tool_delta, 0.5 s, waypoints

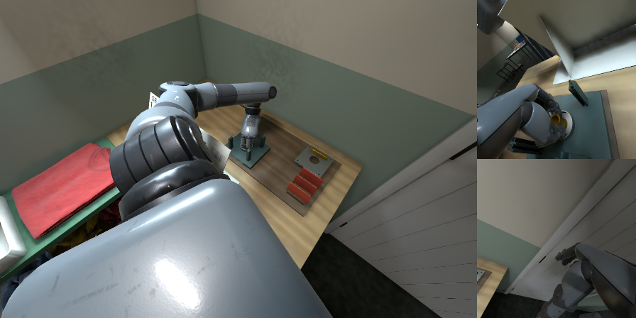R 472 137 212, 0 100 0, 86 0 51, 96, tips 17 -13 122, 29 106 123, 6 107 125, -18 107 121. L 35 641 538, 0 100 1, 11 -1 99, 17, tips 16 -31 123, 25 -64 124, 6 -65 124, -13 -40 58. Base. Head 59 55. Camera 697, 0 82 57, 100 0 0

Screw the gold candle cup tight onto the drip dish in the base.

R500499499 L499500500500500609485t503479493i499509497m500510496r500498498 B500500500 E500500
